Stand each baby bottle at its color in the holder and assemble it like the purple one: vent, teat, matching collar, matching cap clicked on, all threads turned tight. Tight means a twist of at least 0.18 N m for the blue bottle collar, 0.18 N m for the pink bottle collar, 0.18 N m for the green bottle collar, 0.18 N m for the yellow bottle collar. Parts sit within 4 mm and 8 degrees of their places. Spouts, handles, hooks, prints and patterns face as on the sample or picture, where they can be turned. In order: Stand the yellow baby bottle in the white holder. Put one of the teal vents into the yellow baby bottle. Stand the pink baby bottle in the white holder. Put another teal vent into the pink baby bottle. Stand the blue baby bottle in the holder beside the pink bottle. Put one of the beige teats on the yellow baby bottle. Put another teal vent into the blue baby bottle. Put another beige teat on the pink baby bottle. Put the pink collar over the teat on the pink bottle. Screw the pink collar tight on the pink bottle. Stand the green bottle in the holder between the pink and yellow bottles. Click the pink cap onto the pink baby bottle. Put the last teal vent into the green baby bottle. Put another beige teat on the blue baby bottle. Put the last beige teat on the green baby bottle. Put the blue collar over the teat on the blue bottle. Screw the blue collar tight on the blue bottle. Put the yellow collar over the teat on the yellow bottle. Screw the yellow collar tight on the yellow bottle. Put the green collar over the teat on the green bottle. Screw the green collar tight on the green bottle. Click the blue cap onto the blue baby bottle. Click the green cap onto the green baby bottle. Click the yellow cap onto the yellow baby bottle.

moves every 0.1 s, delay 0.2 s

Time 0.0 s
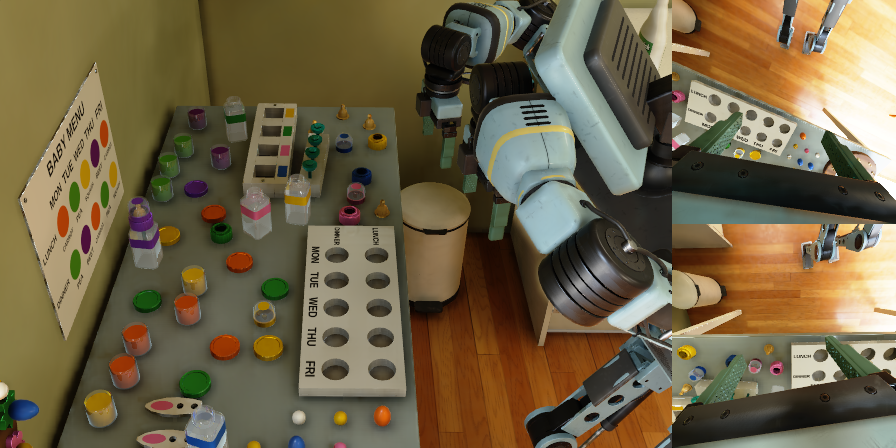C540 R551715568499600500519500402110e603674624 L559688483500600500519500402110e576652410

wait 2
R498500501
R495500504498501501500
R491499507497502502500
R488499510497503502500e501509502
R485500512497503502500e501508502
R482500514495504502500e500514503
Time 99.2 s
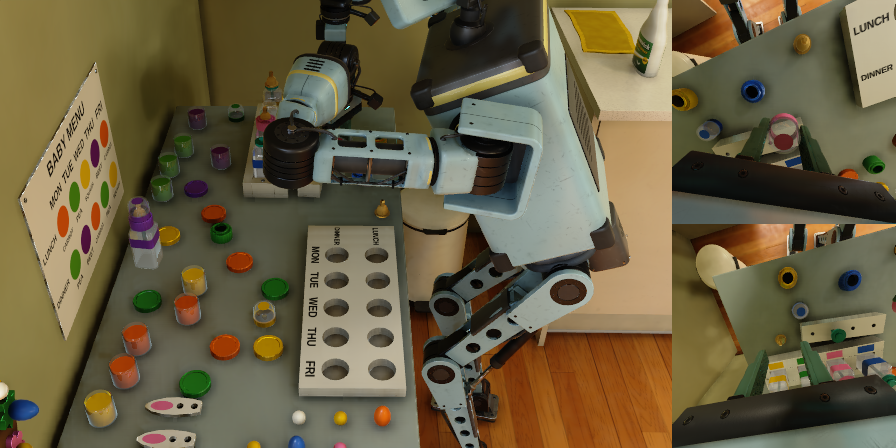C540 R506718658500600500499500400045e543685722 L498735604501600500442500419040e482689529

R520503503 L456480530
R512504502 L457480530500499501500
R505503501 L457480529500499501500
L459483527500498501500
L464489524
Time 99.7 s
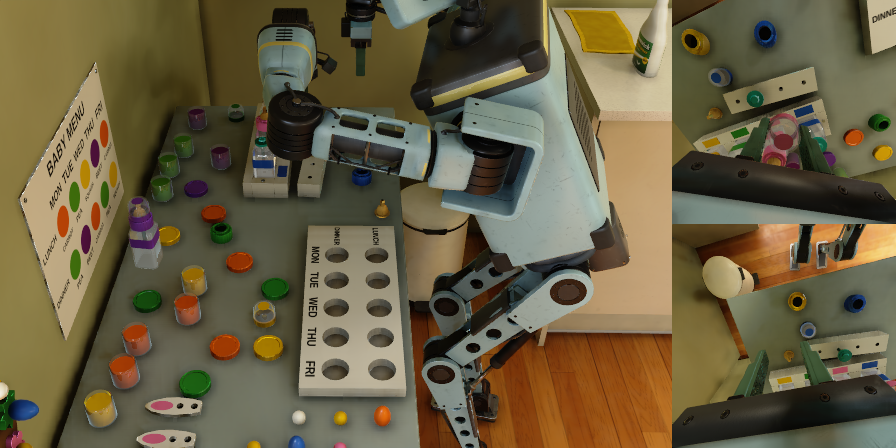C540 R516719660500600500498500400045e550686726 L475724620501600499444500417040e484683545

L471495519500499501500
L480501513500499501500
L488503508
L495503503
hold
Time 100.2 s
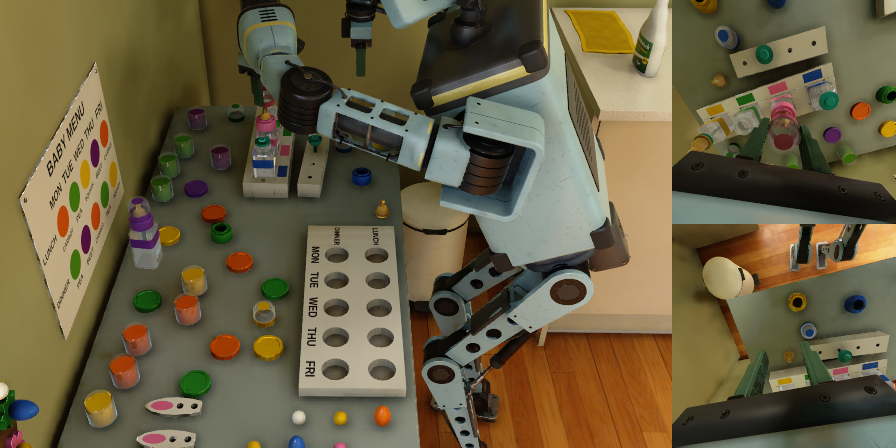C540 R516720660500600500498500400045e549686726 L462721629501600500445500416040e488681558

hold
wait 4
L501504500
L502509500
L502515500
L501518500
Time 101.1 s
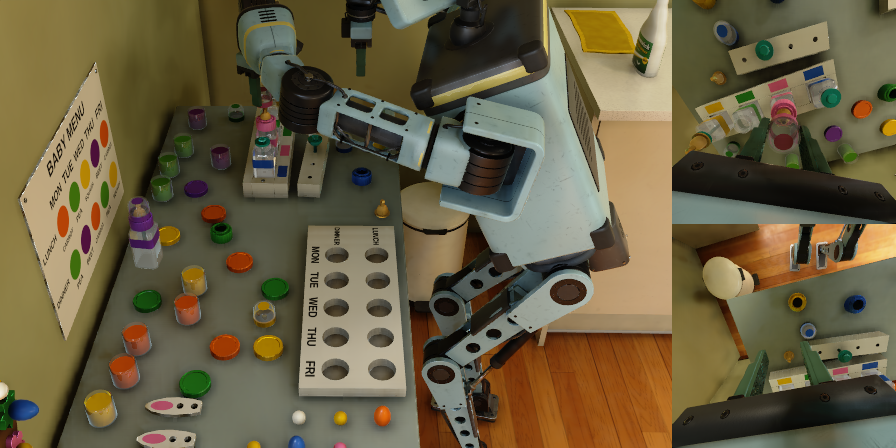C540 R516719660500600500498500400045e549686726 L462723629500600500445500416040e488682558

L500516500
L500512500
L500509500
L500507500
L500507500
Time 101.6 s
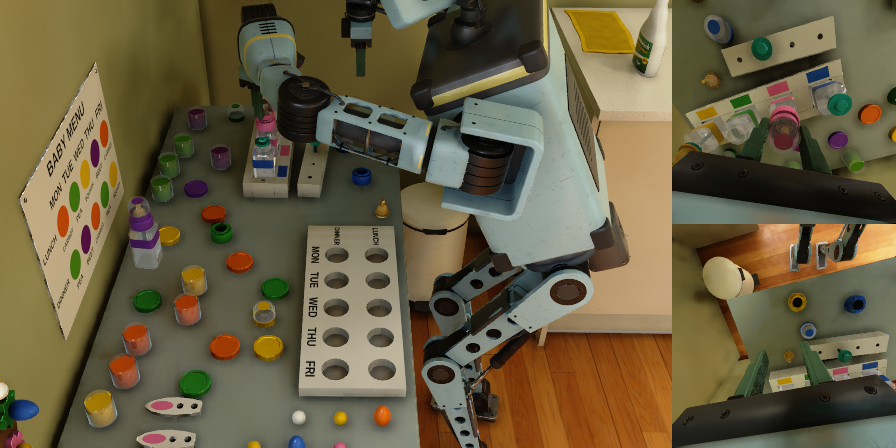C540 R516719660500600500498500400045e549686726 L462730629500600500445500416040e487687557

L500510500
L500513500
L500515500
L500516500
L500514500
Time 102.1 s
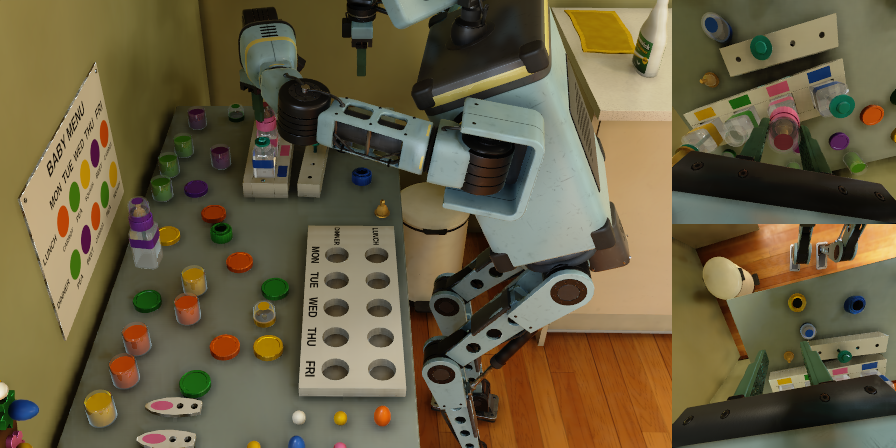C540 R516719660500600500498500400045e549686726 L462731629499600500446500416040e486687556

L499510500
L499506500
L500503500
L500502500
hold
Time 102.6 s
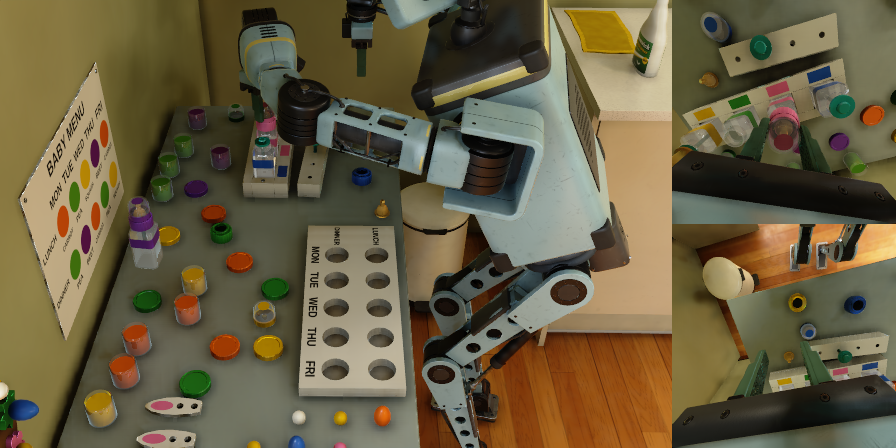C540 R516720660500600500498500400045e549686726 L462731629500600500446500416040e486687556

hold
L500500500500500500500
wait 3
L500500500500500500517
hold
hold
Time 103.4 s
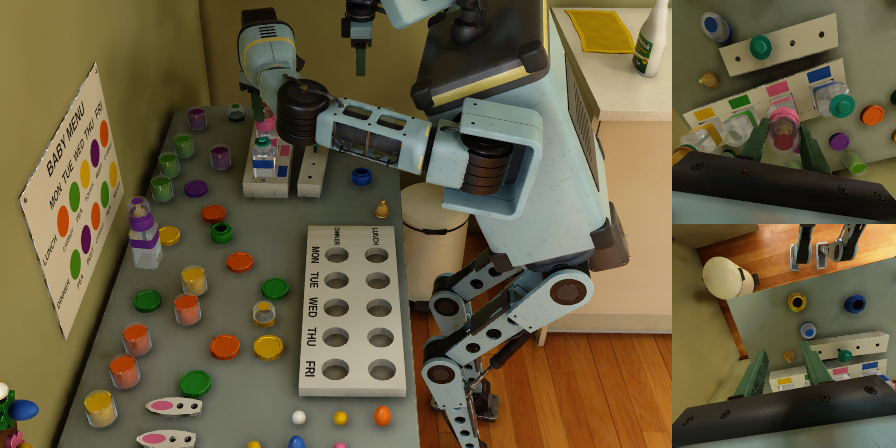C540 R516719660500600500498500400045e549686726 L462731629500600500446500416040e486687556

hold
hold
L500494500
L500486500
L501475499
L502466497500500500469
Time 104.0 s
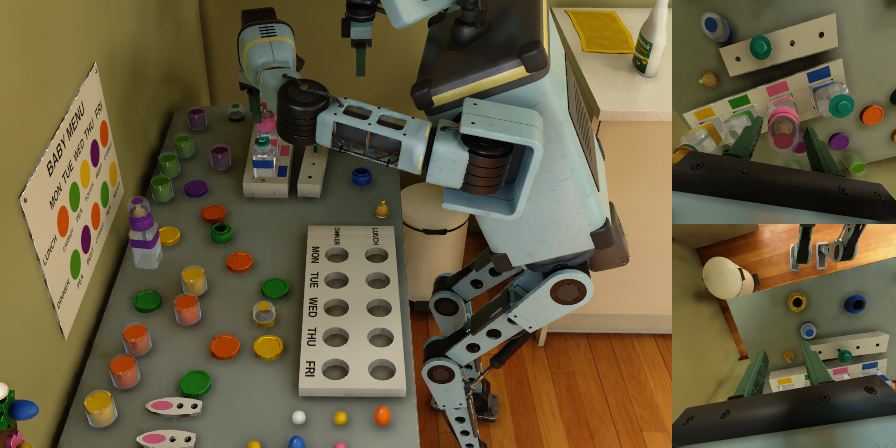C540 R516719660500600500498500400045e549686726 L462729629500600500446500416057e487685556

L506468489
L511477479
Re500499500 L516488467e493487461
L521496457e493488449
R496501495 L525500452
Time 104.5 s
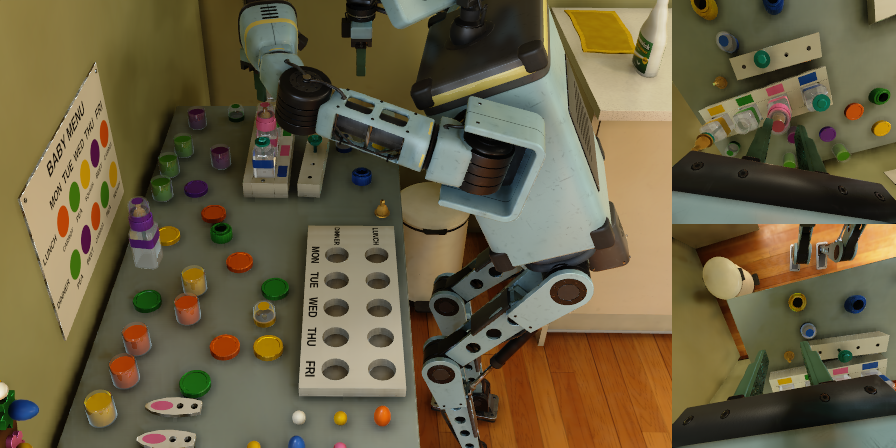C540 R516720660500600500498500400045e549686726 L465715622500600500445500416026e486677547

R491503490 L526501452
R482508482 L525502452
R474512474 L525502451
R470515467 L525502451
R468517465 L525502451
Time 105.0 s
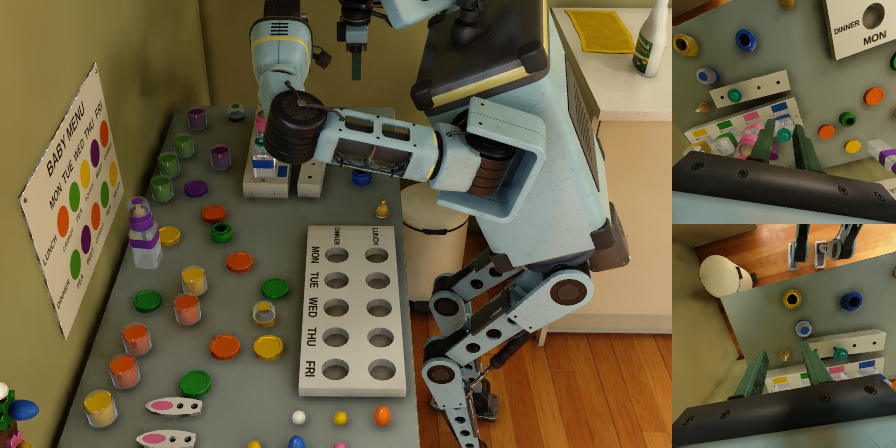C540 R511722655501600500498500400045e540686721 L479715597499600500446500416026e485677518

R467518465500500501500 L525502452e513502453
R466517465 L525502454e516501455
R468517466 L522504460499500499500e515505461
R469517467 L517506467e514506467
R473517472 L512507477
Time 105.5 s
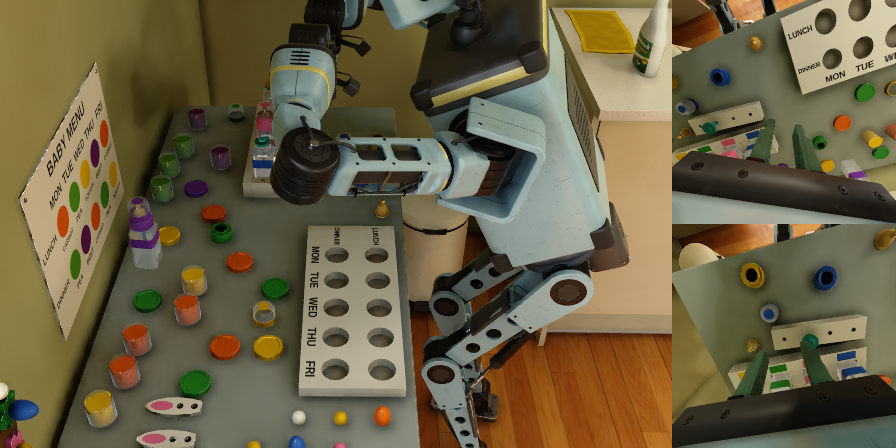C540 R493731635501600500498500400045e522690703 L492716572499600500446500416026e492679494

R478517478 L508507486
R486514486 L504506493
R492510492
R496506496
hold
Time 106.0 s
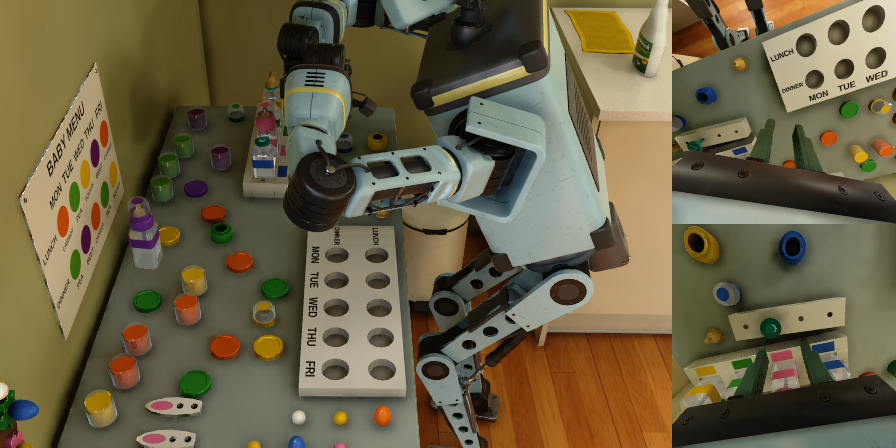C540 R482739623501600500498500400045e515694692 L497720562500600500446500416026e496681487

hold
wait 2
B500499501
B498494505
B495487512
B493479520
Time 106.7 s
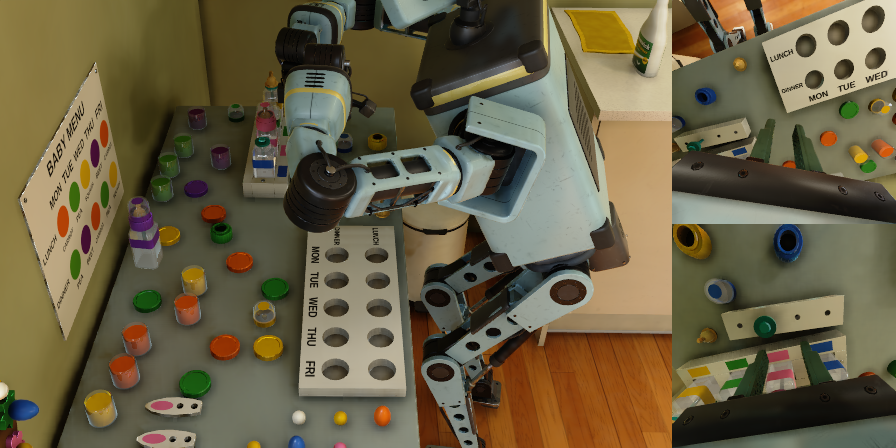C540 R481740622500600500499500400045e515694692 L497720562500600500446500416026e497681487

B491473525
B490469528
R500500501 B489468530
B489468530
B490471527
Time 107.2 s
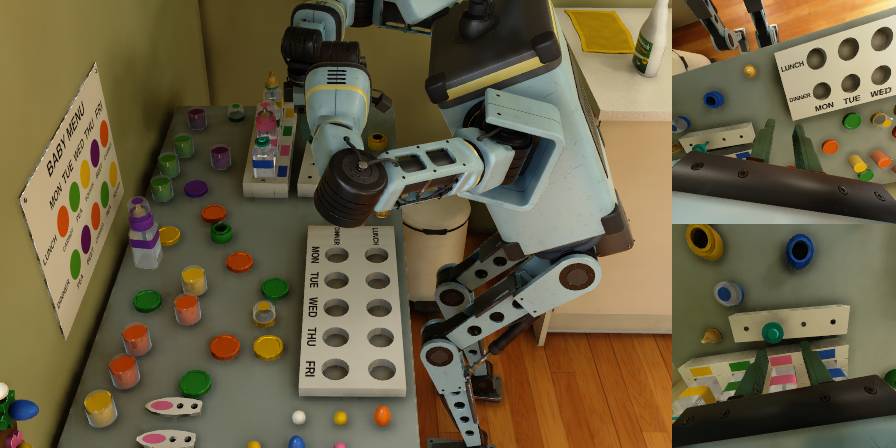C540 R485740625500600500507500400045e513694697 L506720567500600500453500412026e514681492

B492476522
B494482517
B497490510
hold
hold
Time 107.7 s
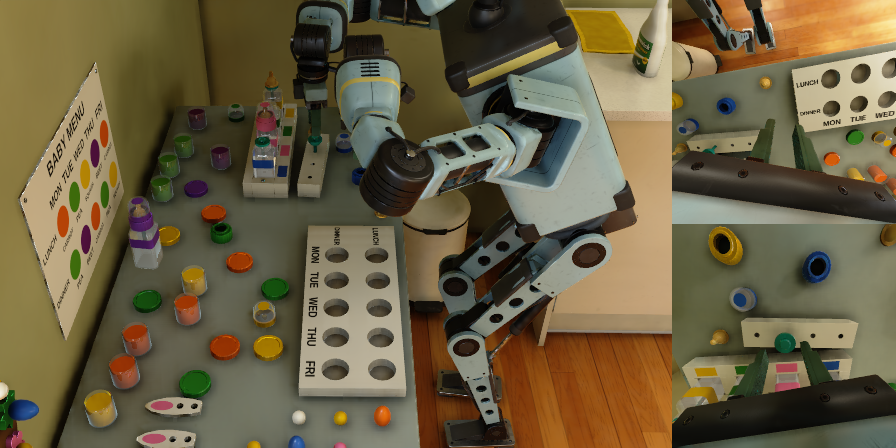C540 R489740628500600500516500401045e511694702 L516720572500600500461500408026e527681497

hold
hold
hold
hold
hold
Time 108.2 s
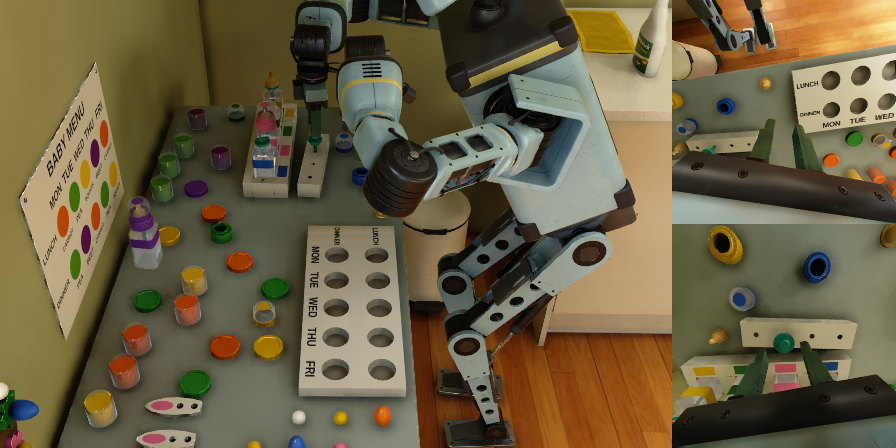C540 R489740628500600500516500401045e511694701 L515720571500600500461500408026e527681497

R500504500
R500509500
R500514500
R500516500
R500513500
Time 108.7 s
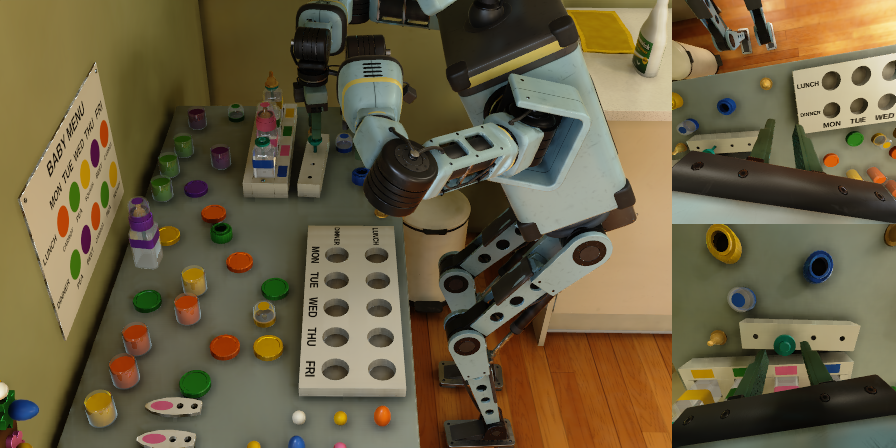C540 R489743628500600500516500401045e511696702 L515720571500600500461500408026e527681497

R500508500
R500504500
hold
hold
R500500500500500500475
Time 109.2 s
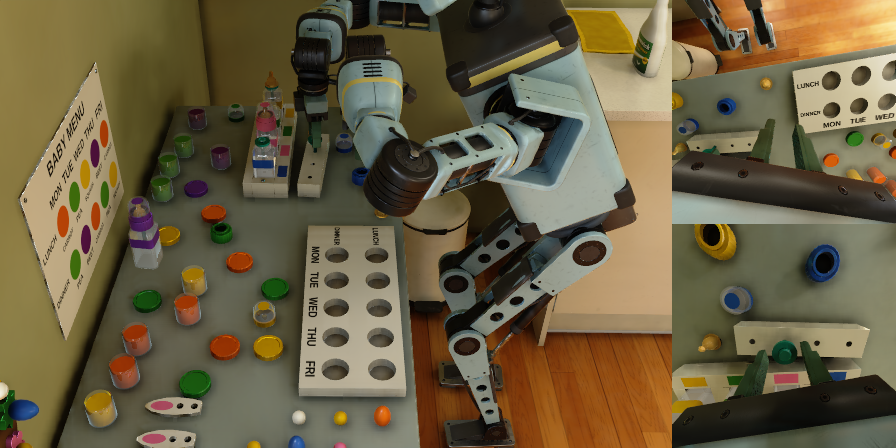C540 R489748628500600500516500401045e511698702 L515720571500600500461500408026e527681497

hold
hold
hold
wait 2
R500493500 L503507503500498500500
R500483500 L507515506500496500500
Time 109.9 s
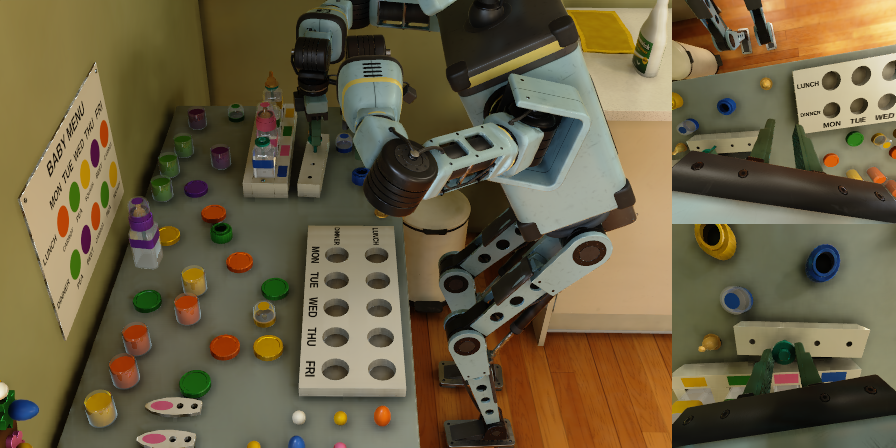C540 R489748628500600500516500401030e511698702 L515720571500600500461500408026e527681497

R499470500 L512527509500496500500
R497461502 L515537512500496500500
R490460507e501476500 L517542514501496500500e491518509
R482464514501500500500 L517542514501495500500e491517509
R473471522 L514538512500496500500
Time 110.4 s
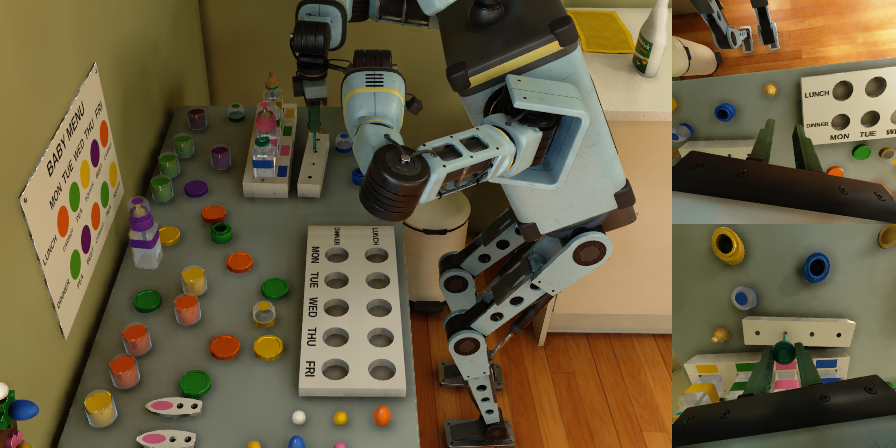C540 R488734629500600500516500401030e511690702 L521733576500600500467500406026e524688500

R467476527 L510531509500496500500
R464480529 L506522506
R465482527e504483504 L503514503501498500500
R470488523e503483501 L502507501
R475492520 L501502499500500500500
